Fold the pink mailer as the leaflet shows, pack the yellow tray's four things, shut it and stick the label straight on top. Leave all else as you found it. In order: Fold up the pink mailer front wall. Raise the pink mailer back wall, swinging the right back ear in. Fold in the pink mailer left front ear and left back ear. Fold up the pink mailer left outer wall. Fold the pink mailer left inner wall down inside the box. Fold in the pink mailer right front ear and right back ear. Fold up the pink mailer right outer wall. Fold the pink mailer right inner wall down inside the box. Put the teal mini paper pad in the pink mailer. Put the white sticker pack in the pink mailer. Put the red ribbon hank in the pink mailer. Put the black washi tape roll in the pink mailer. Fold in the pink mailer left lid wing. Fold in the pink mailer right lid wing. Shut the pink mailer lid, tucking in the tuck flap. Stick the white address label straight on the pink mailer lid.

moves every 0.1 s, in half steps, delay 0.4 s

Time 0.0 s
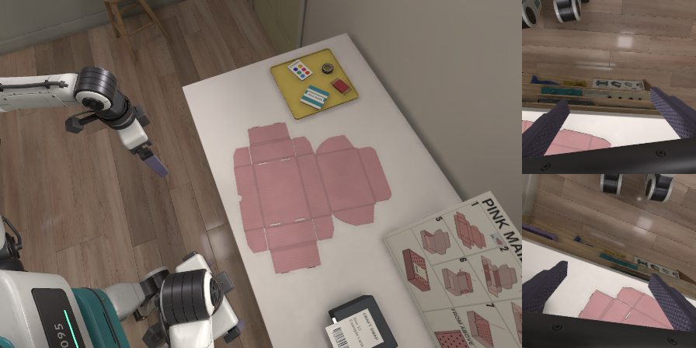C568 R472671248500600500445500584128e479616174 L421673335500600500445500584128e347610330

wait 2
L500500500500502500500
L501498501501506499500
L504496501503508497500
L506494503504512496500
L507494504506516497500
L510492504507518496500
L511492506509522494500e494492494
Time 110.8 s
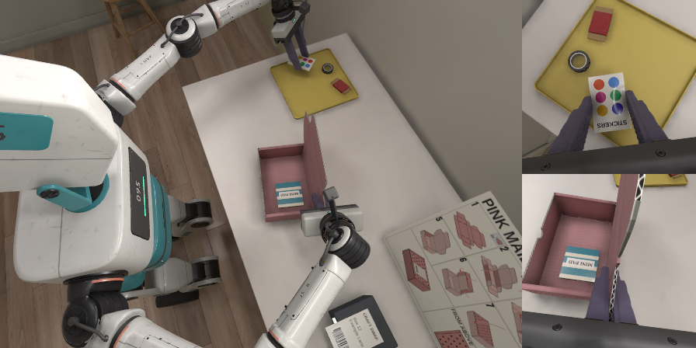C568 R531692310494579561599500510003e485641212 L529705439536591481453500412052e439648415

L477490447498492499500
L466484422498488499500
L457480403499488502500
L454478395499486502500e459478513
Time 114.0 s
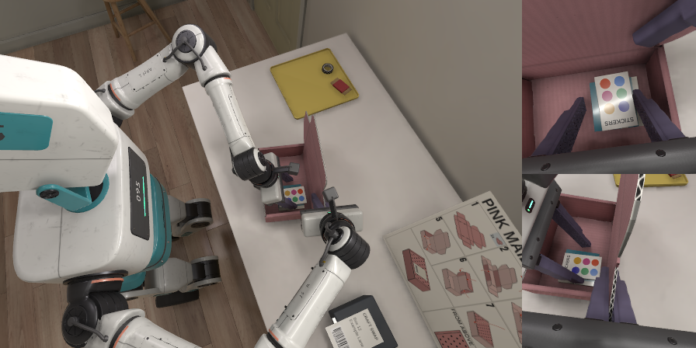C568 R531692310494579561599500510003e485641212 L516712319541591504510500400075e457628381

L493402545501494498500
L499440587502490495500
L504470615503486493500e452486571
L506488627503482493500e448496573
L506496631503482493500e448508573
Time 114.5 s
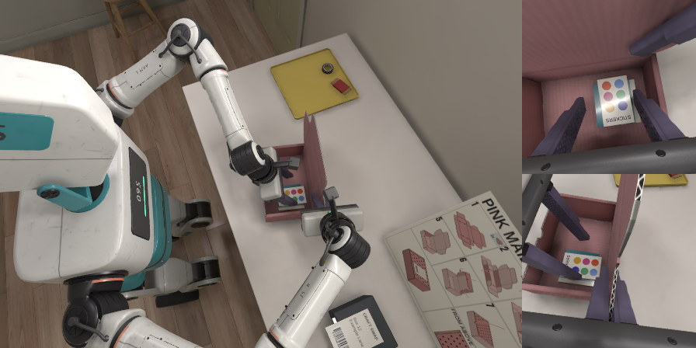C568 R531692310494579561599500510003e485641212 L514698321541591505511500401075e452622385

L507496634506482492500e446512568
L507496634506482492500e447514562
L509496630505482493500e447516557
L518500630504482491500e456520546
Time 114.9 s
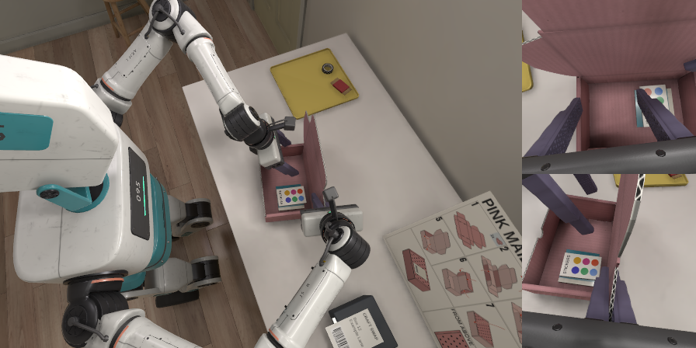C568 R531692310494579561599500510003e485641212 L515693346545588511522501403086e441621402

L531504625504480491500e470522533
L553512613506480492500e497522512
L577518599506482492500e525522493
L595526583506482492500e546526479
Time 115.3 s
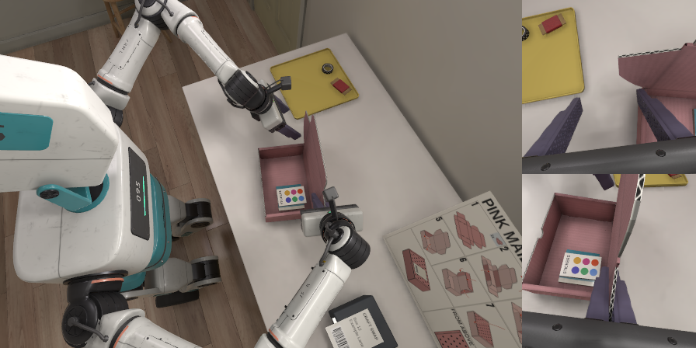C568 R531692310494579561599500510003e485641212 L517692376549585520535502406086e429625414

L604528572505482489500e561528465
L606530566505482489500e568532453
L605528563505484489500
L595524552504486491500
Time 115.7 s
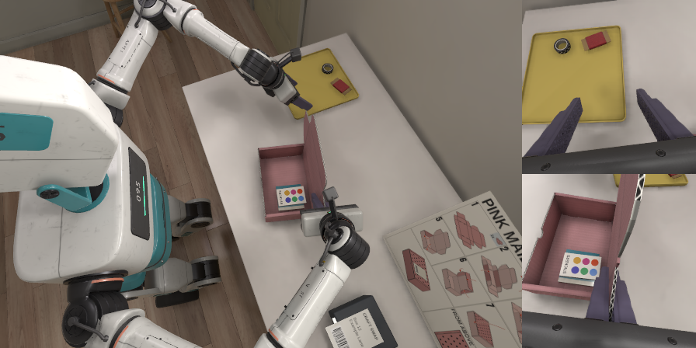C568 R531692310494579561600500510003e485641212 L531695400550581530548502412086e433630414

L583520545503488493500
L571518537503490493500
L544512519
hold
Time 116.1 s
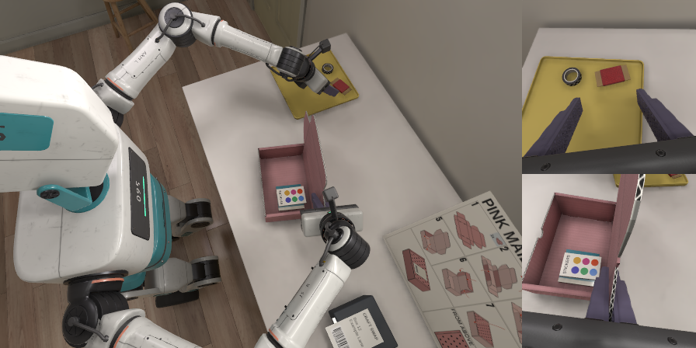C568 R531692310494579561599500510003e485641212 L553701415551577539560501420086e448639403

L504498495
L501500498501500498500
hold
L501500498
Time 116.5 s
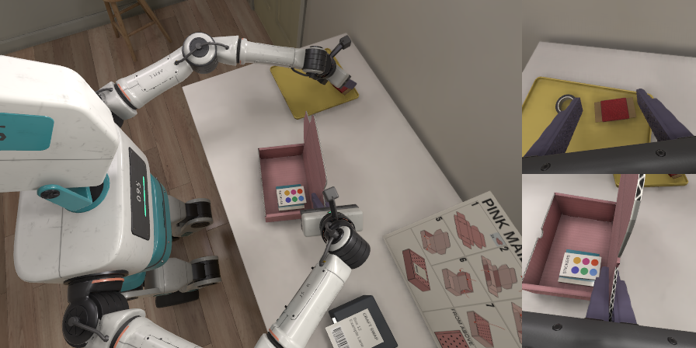C568 R531692310494579561599500510003e485641212 L565705422550575543564501424086e456646394

hold
hold
L501500498
hold
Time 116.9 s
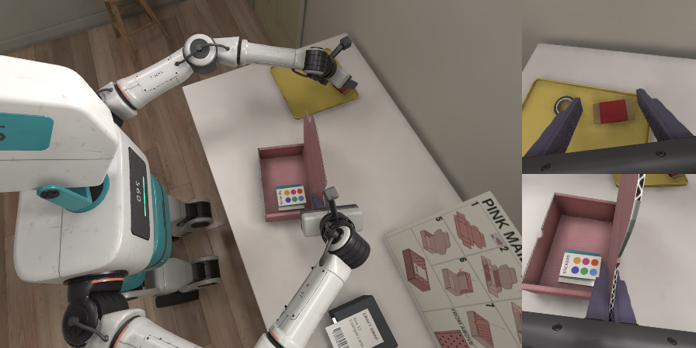C568 R531692310494579561599500510003e485641212 L565704422551574543564500424086e456646394

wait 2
L501518498
L503536499
L502542501500502500500
L502536501
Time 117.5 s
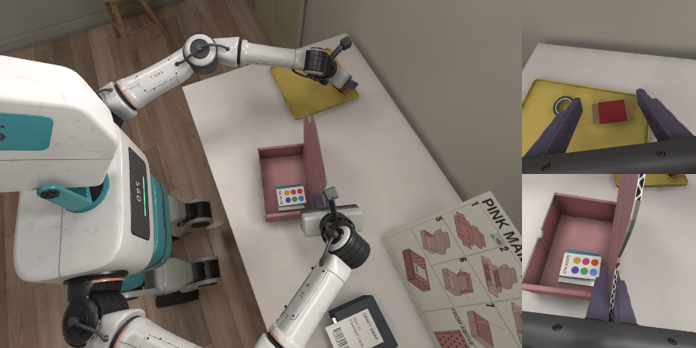C568 R531692310494579561599500510003e485641212 L565704422551574543564500423086e456646394

L500522500
L501508498
L500502500498500499497
hold
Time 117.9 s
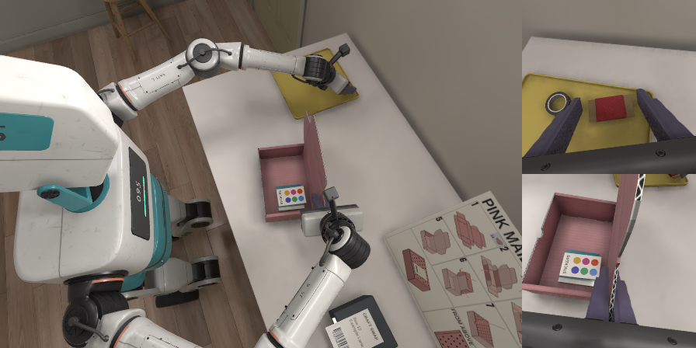C568 R531692310494579561599500510003e485641212 L565712422551574543564500423086e457650393

L500502500500500500500
hold
L500502500500500500497
hold
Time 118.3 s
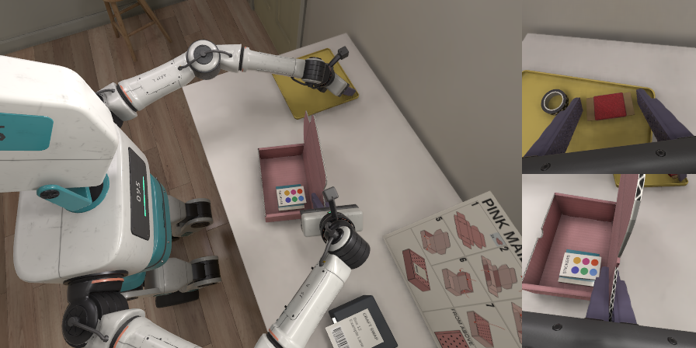C568 R531692310494579561599500510003e485641212 L566713422552574542564499423085e457651393

L500502500500500500497
hold
L500502500500500500497
hold
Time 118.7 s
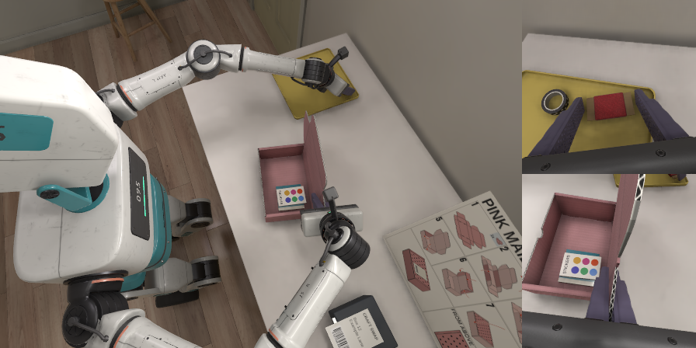C568 R531692310494579561599500510003e485641212 L566713422552574543564500423080e457651393

L500502500499500502497
hold
L500502500500500500497
hold
